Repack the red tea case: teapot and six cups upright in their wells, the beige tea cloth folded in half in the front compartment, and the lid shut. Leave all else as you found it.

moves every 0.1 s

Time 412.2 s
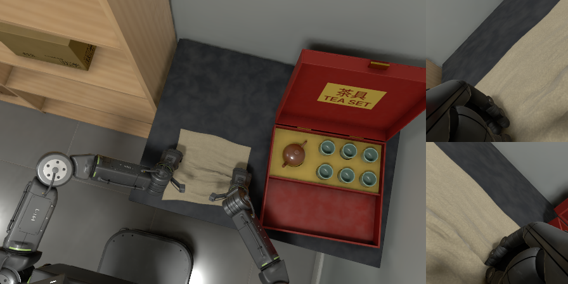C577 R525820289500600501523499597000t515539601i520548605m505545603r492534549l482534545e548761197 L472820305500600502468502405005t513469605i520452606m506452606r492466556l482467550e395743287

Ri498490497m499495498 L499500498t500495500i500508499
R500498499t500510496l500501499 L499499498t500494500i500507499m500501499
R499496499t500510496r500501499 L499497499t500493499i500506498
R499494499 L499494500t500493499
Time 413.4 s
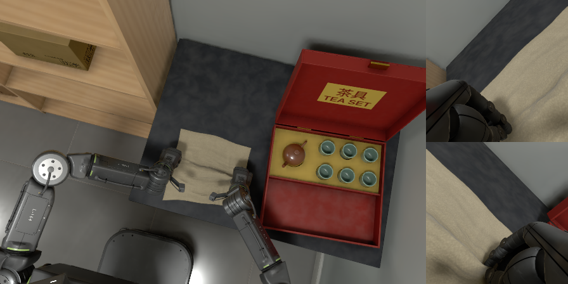C577 R525814289500600501523499597000t515539602i520548605m504545604r492536547l482535543e549760196 L472814304500600501467501405000t512460603i520460605m505455605r492466552l482466546e394740287

Lt502500499r500499498l500500498
Lr500499499l500499499
L500498499t501503501i500497501m500497501r500499500l500500501
L501496499t501517502i502485502m500485501r500500503l500500503
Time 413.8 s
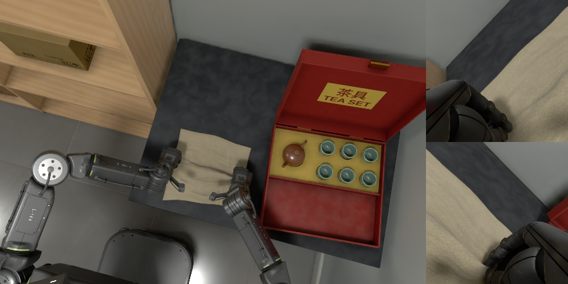C577 R525814289500600501523499597000t515539602i520548605m504545604r492536547l482535543e549760196 L472814304500600501467501405000t512462603i521458605m505454605r492466550l482466545e394740287

L502496499t501530501i501472501m500477501r500501504
L501496499t500529500i500473500m500477500r500500502
L500498499t500519499i499482498m500485499r500500502l500500501
Li498492498r500500502l500500501
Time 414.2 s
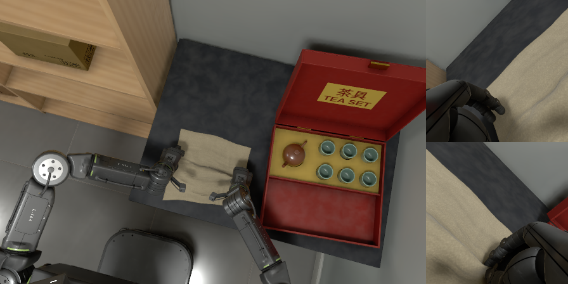C577 R525814289500600501523499597000t515539602i520548605m504545604r492536547l482535543e549760196 L473813304500600501467501405049t513492604i522430606m505430606r492466553l482466548e395740287

Lt500502500l500500501
Ll500500501
hold
Ll501501501
hold
L499504499
L499510499
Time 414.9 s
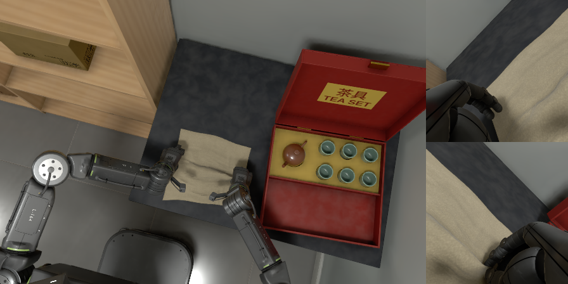C577 R525814289500600501523499597000t515539602i520548605m504545604r492536547l482535543e549760196 L473813304500600501467501405054t513494604i520427605m505427605r492466555l482467550e395740287

L499515499
L498518499e504510500
L499516499e505507499
L499513499e505506499
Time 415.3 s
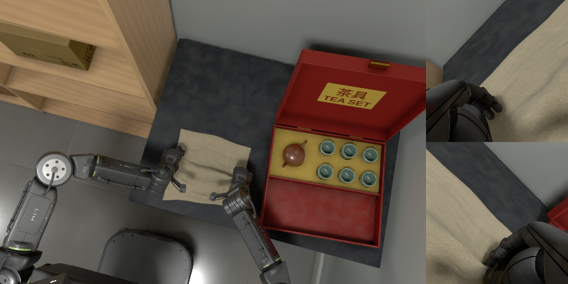C577 R525814289500600501523499597000t515539602i520548605m504545604r492536547l482535543e548760196 L473818304500600501468501405054t513494604i520427605m505427605r492466555l483467550e396743287

L499509499e502507500
Le501505500
Lm501500500
hold
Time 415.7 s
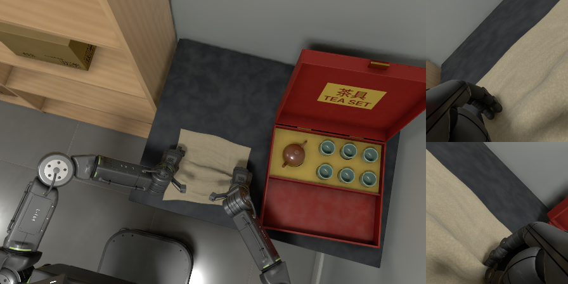C577 R525814289500600501523499597000t515539602i520548605m504545604r492536547l482535543e548760196 L473820304500600501467501405054t513494604i520427605m505427605r492466555l483467550e396744287

hold
hold
R499499500 Lt500498500i500502500m500501500
Lt500493500i500507500m500507500
Lt500487500i500513500m500512500
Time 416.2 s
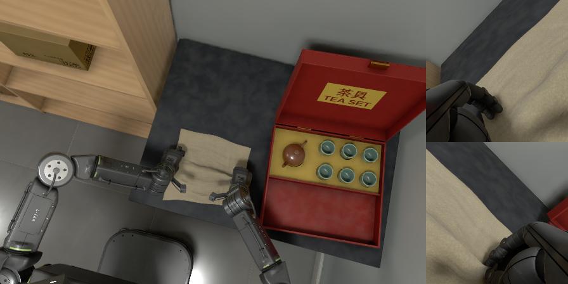C577 R525814289500600501523499597000t515539602i520548605m504545604r492536547l482535543e548760197 L473820304500600501468501405054t513494604i520428605m505427605r492466555l483467550e396744287

Li500512500m500512500
Lt500499500i500512500m500512500
Li500511500m500512500
Li500505500m500512500
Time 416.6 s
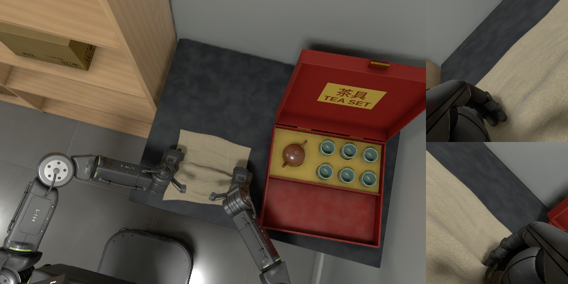C577 R525814289500600501523499597000t515539602i520548605m504545604r492536547l482535543e548760197 L473820304500600501467501405038t513493604i520445605m505439606r492466555l483467550e396744287

Li500505500m500501500
Lt501488499i499504499m500505498
Lt501475496i498510496m499511495r500500498l500500498
Lt503464491i497514494m499517493
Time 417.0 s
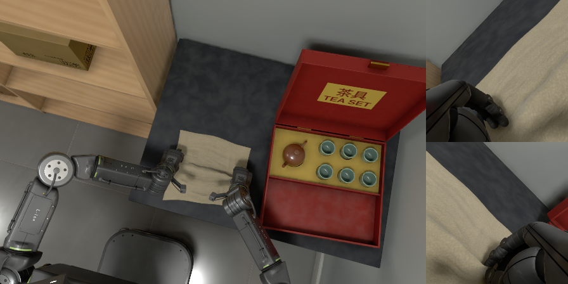C577 R525814289500600501523499597000t515539602i520548605m504545604r492536547l482535543e548760197 L473820304500600501467501406028t512489604i519452604m505445604r492466555l482467549e396744287

Lt503465490i498513495m499514494r500500497
Lt502478492i499511497m500511497l500500498
Li499511497m500507499r500500498
Lt502487494i497512496m500507499r500500498l501499498
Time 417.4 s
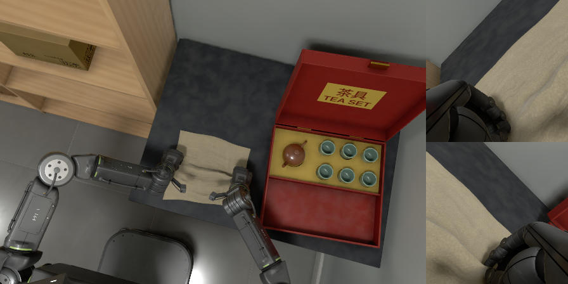C577 R525814289500600501523499597000t515539602i520548605m504545604r492536547l482535543e548760197 L473821304500600501468501405000t513464600i521460602m505459600r492466552l482467547e396744287

Lt499510505i499489503m500490505r500500504l500500503
Lt499509505i499488503m500490505r500500502l500500502
Li500486503
L499500500i500488502m499496502r500500501l500500502
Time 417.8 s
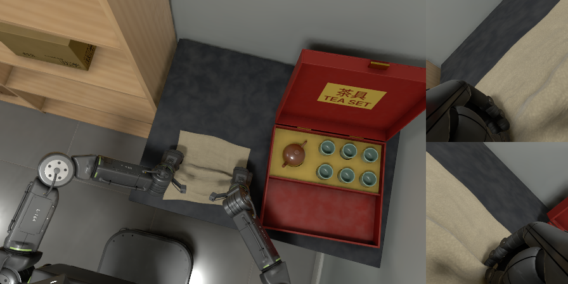C577 R525814289500600501523499597000t515539602i520548605m504545604r492536547l482535543e548760197 L473820304500600501467501405001t512468603i519455604m506452604r492467554l482467548e396744287

Lt500506502i500490502m500496502
Lt500507502i500491501
Lm500496501
Lt500507502i500495501m500496501
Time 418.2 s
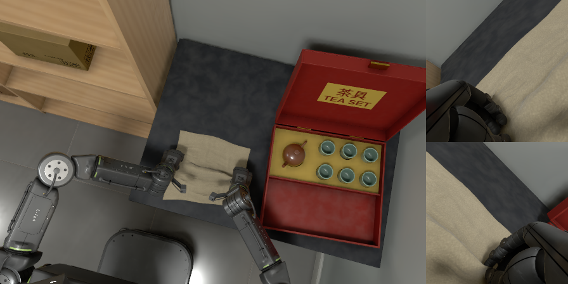C577 R525814289500600501523499597000t515539602i520548605m504545604r492536547l482535543e548760197 L473820304500600501467502405009t512469604i519445605m505451605r492467555l482467550e396744286

Lt500502502i501498501m500500501
L498500499t500497500i501504500m500504500
Lt500496500i501505500m500505500
L498500499t500495500i500507500m500506500
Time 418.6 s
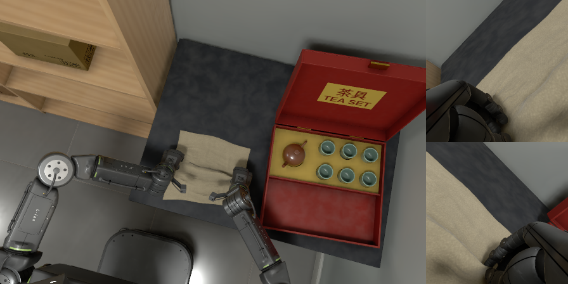C577 R525814289500600501523499597000t515539602i520548605m504545604r492536547l482535543e548760197 L473820304500600501467501405006t513468605i520447606m505452606r492467555l482467550e396744286

L499499499t500495500i500506500m500505500
L499498499t500494500i500507500m500506500
L499497500t500492499i500507499m500506499
L499493500i500507499m500506499
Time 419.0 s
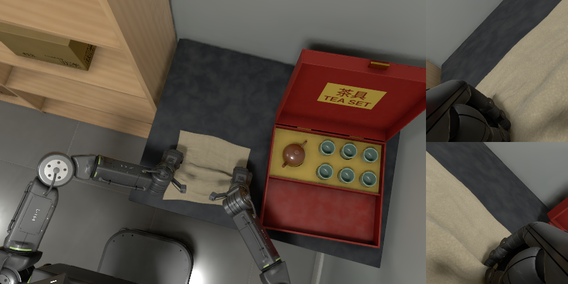C577 R525814289500600501523499597000t515539602i520548605m504545604r492536547l482535543e548760197 L473820304500600501467501405000t513465605i520454606m505457606r492467555l482467550e396743286

L499490499i500506499m500505499
L499486499i499506499
L499483499t500488496i498504498m499505497l500500499
L499486499t501481493i497506497m498509495r500499498l500500498
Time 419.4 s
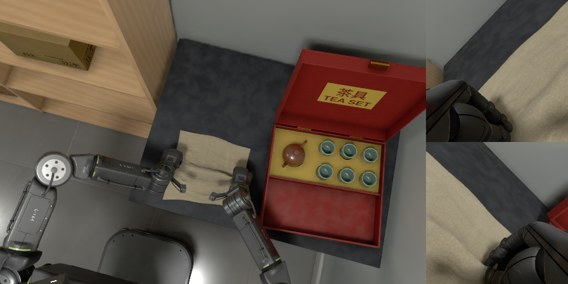C577 R525814289500600501523499597000t515539602i520548606m504545604r492536547l482535543e549760197 L473816304500600501467501405000t513464606i521459605m506459607r492467555l482467550e395742287

Lt500498499i499500500m500499499
L498496499t500501499m501499499r500500499
Lr500500501l500500501
Lt500498499i499503499m501501499
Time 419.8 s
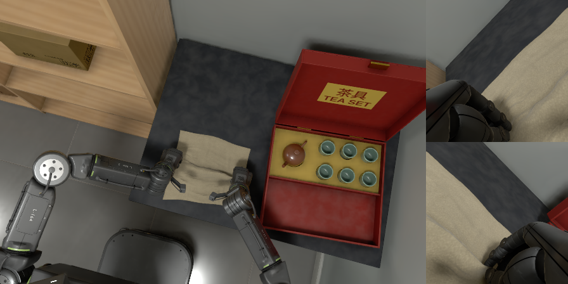C577 R525814289500600501523499597000t515539602i520548605m504545604r492536547l482535543e549760197 L473814304500600501467501405000t513464605i520457606m505458605r492466554l482467548e395740287

Lt500496499
Ll500500499
Lt500497499r500500499
hold
Ll501500500
Lr499500500
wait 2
Lm499501500
hold
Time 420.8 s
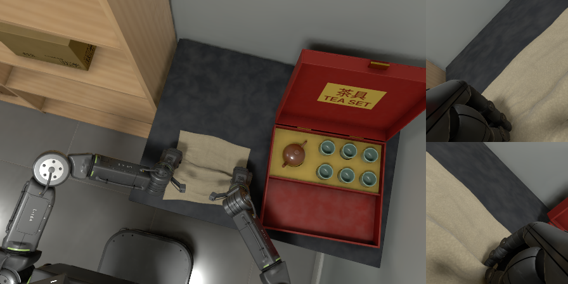C577 R525814289500600501523499597000t515539602i520548605m504545604r492536547l482535543e549760197 L473814304500600501467501405000t513464605i520457606m505458605r491466554l482467549e395740287

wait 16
Lm501501499
hold
Li500502499
hold
hold
hold
L499497497
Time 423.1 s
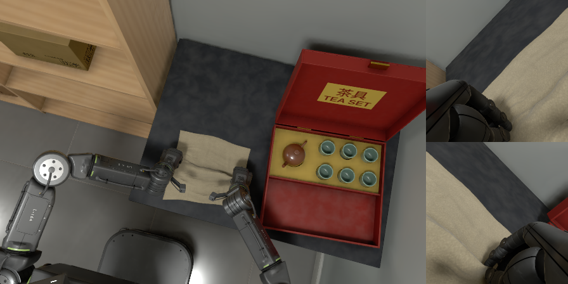C577 R525814289500600501523499597000t515539602i520548605m504545604r492536547l482535543e549760197 L473814304500600501467501405000t513464605i521458605m506459605r491466554l482467549e395740287

L499496495t499504500i501495501m500494501
L499496495t499519501i501483502m500482502r500500501l500500501
Lt499529500i500473501m501472501r500500502
Lt500527499i499479499m499479499l500500501
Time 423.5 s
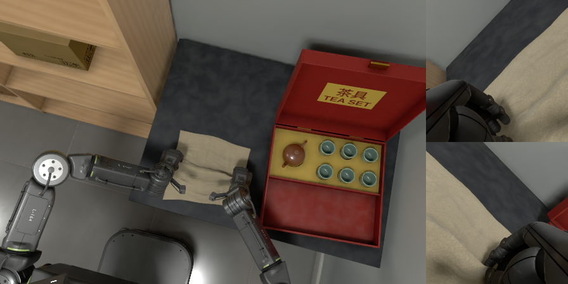C577 R525814289500600501523499597000t515539602i520548606m504545604r492536547l482535543e549760197 L473813303500600501467501405023t513479606i522443607m506443607r491466555l482467549e395740286

Li498485498m499485498l500500501
Lt500507499m499493499
Lt500502500
hold
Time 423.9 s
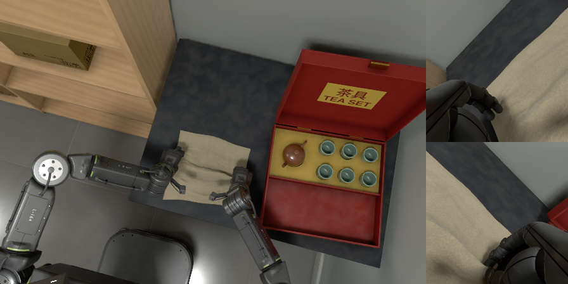C577 R525814289500600501523499597000t515539602i520548605m504545604r492536547l482535543e549760197 L473813303500600501467501405054t513495604i520428605m505428605r491466556l482467550e395740286

Li500499500
Lt500499500
L499505499
L498512499
L498518499
L498519499e504511500
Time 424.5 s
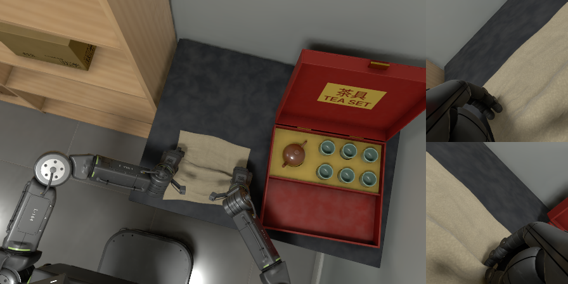C577 R525814289500600501523499597000t515539602i520548605m504545604r492536547l482535543e549760197 L473817303500600501468501405054t513494604i520427605m505428605r491466556l482467550e395742287

L499517499e505508499
L499512499
L499508499
L499504499
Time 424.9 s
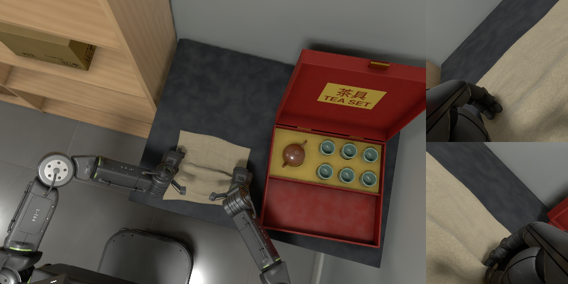C577 R525814289500600501523499597000t515539602i520548605m504545604r492536547l482535543e549760197 L473820303500600501467501405054t513494604i520427605m505427605r491466556l482467550e396743286

hold
hold
Lt500494500i500506500m500506500
Lt500488500i500511500m500511500
Lt500487500i500512500m500512500
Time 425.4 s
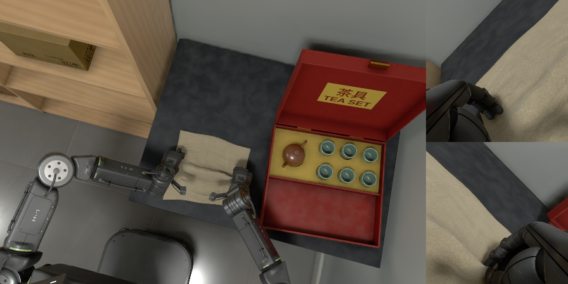C577 R525814289500600501523499597000t515539602i520548605m504545604r492536547l482535543e548760197 L473820303500600501467501405051t512494604i520433605m505428605r491466556l482467550e396743286

Lt500499500i500512500m501500500
Li500512500
Lt501492499i499502499m500504499
Lt502478498i499507498m500512498r500500498l501500498
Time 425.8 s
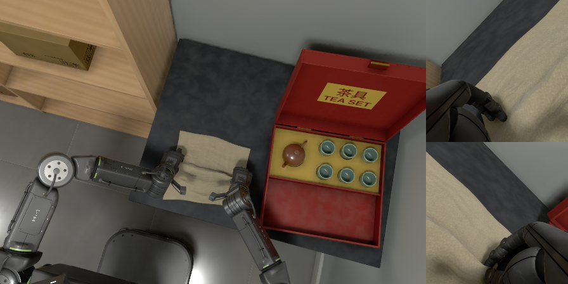C577 R525814289500600501523499597000t515539602i520548605m504545604r492536547l482535543e548760197 L473820303500600502468502405044t512493604i520443606m505430605r491466556l482467550e396743286

Lt503466493i498512496m499518496
Lt503463491i498513496m500516496r500500497
Lt504466489i499512496m500512496l501500498
Lt502481492i499510497m500510498r500500498
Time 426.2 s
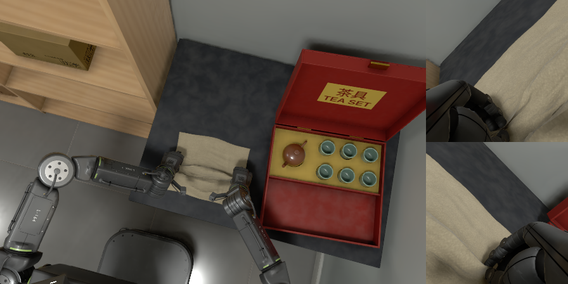C577 R525814289500600501523499597000t515539602i520548606m504545604r492536547l482535543e548760197 L473821303500600501467501405002t514466600i518453602m505449601r491466553l482467548e396744286

Lt502485494i499511498r500500498l500500498
Lt501484493i498512497m499507499r500500498l500500498
L498502499t502482492i498514496m499507498r500500498
Lt502480491i498515495m500508497r500500498l500500498
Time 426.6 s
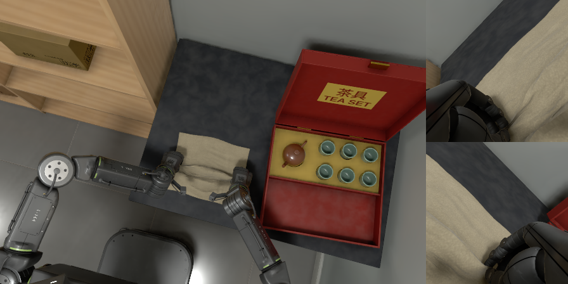C577 R525814289500600501523499597000t515539602i520548606m504545604r492536547l482535543e549760197 L473820303501600502467502405000t514466601i519454604m504454602r492466551l482467546e396744286

Lm500508497r500499498
Lt500483493i496513496m500506498r500499498l500499498
Lt498488496i494509498m500504500r500499498
Lt498493498i495508498m500502501
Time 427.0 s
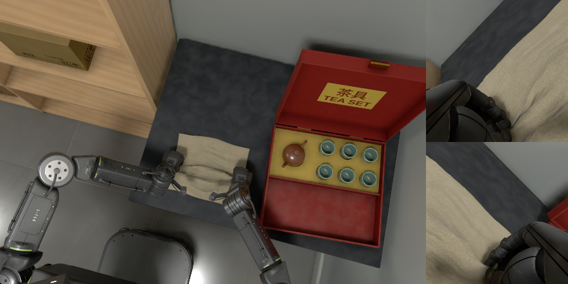C577 R525814289500600501523499597000t515539602i520548606m504545604r492536547l482535543e548760197 L473820303501600502467502405000t515467602i520456605m505455602r492465548l482466543e396743286

Lt499495499i499507498m500501501r500499499l500499499
Lt499496499i500506498
L497504499t499493498i499507498r500499500l500499500
L498502499t500487495i497509497m500504498
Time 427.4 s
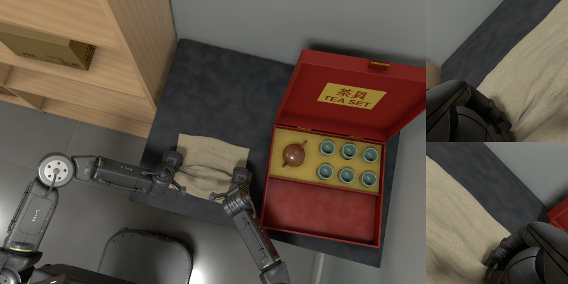C577 R525814289500600501523499597000t515539602i520548606m504545604r492536547l482535543e548760197 L473820303501600502467502405001t515469603i521457605m505455604r492465547l482465543e396743286

L498500499t500484494i497509496m500505497
Li497509496m500505498
L498499499
L498498499m499505498r500499499
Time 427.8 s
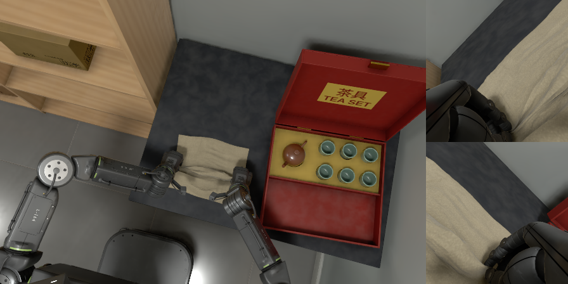C577 R525814289500600501523499597000t515539602i520548606m504545604r492536547l482535543e548760197 L473820303500600501467502405000t514468603i520457605m506455604r492464548l482465543e396743286

L498496499i497510496
L498493499
L498489499
L499485499
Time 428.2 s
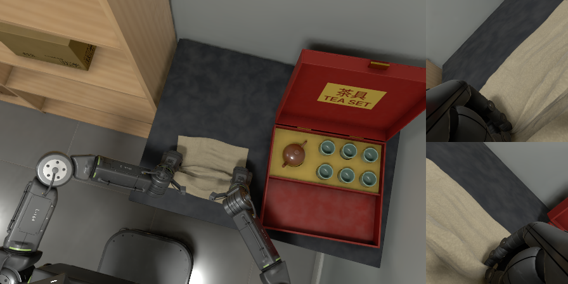C577 R525814289500600501523499597000t515539602i520548606m504545604r492536547l482535543e549760197 L473819303500600501467501405000t514468603i520458605m505455604r492463547l482465543e396742286

L499484499
L499488499t501485494
Lm500506497
hold
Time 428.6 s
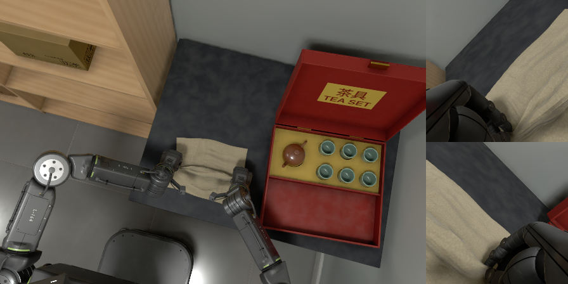C577 R525814289500600501523499597000t515539602i520548606m504545604r492536547l482535543e548760196 L473814303500600501467501405000t513467603i520458605m505456604r492463547l482465543e395740286

hold
hold
hold
R500488499502500499500 L499488500501500499500
R501476500503500499500 L500476500503500498500
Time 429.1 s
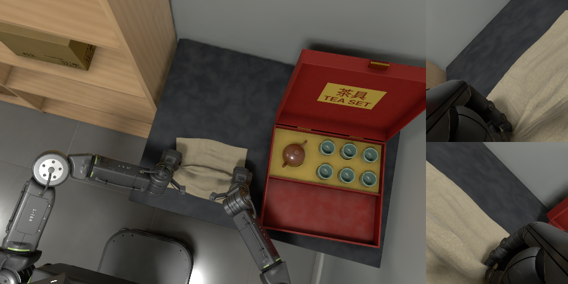C577 R525813289500600502523498597000t515539602i520548606m504545604r492536547l482535543e549760196 L473813303501600502467502405000t513467603i520458605m506456604r492463547l482465543e395740286

R502459500506499498500 L501459500506499498500e496477497
R502446500508499498500 L502447500508499497500e497468494
R503438500509499498500 L502438500509498497500e497463492
R504435501510498498500 L503436501509498497500e496462490
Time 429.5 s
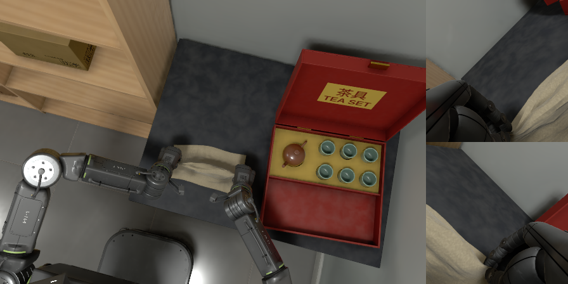C577 R526800290502600509522491597000t515539602i520548605m504545604r492536547l482535543e549756193 L474800303503600508468509406000t513467603i520458605m506456604r492463547l482465543e393731285

R505442502509498498500 L503442500509498497500e499463488
R506452505508496498500 L504451500508499497500e503465485
R510460512506493498500 L506460495506500498500e504470486
R513465520504488499500 L508465491504501499500e505476487
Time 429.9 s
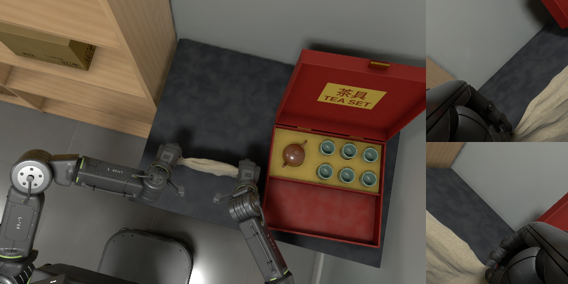C577 R528784292503598517519482597000t515539602i520548605m504545604r492536547l482535543e549753191 L475784304506598517470518406000t513467603i520458605m506456604r492463547l482465543e393720281

R515469527503484500500 L510469487502502499500e507482489
R515473531502482500500 L511473486502502500500e509483488
R513477528503484500500 L511479487501502500500
R510483522502488500500 L509484489501502500500
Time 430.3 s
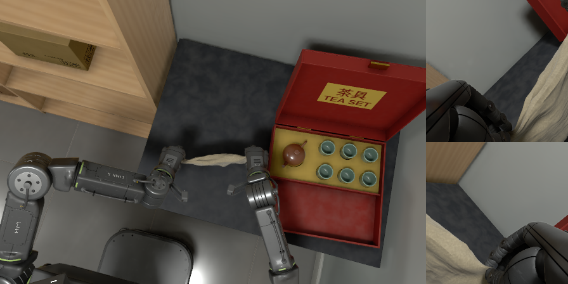C577 R533775301500598520500480598000t515539602i520548605m504545604r492536547l482535543e549752197 L479774300507598519468520407000t513467603i521458605m506456604r492463547l482465543e395715278

R506489514502492500500 L506490493
hold
hold
hold
